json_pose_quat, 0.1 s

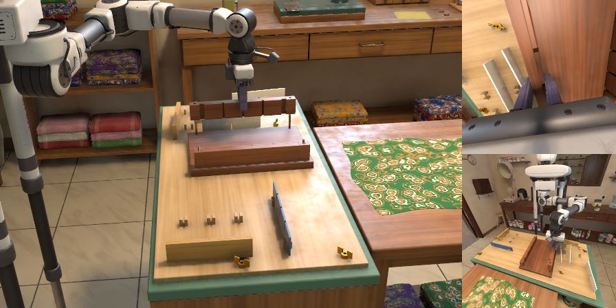R 705 201 115, 0 0 -100, 3 -100 0, 22. Base. Camera 572 -1279 743, 6 88 -46, 100 -8 -2
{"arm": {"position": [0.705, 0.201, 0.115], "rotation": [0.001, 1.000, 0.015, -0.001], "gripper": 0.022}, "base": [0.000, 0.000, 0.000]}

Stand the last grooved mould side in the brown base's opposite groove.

{"arm": {"position": [0.705, 0.201, 0.112], "gripper": 0.000}}
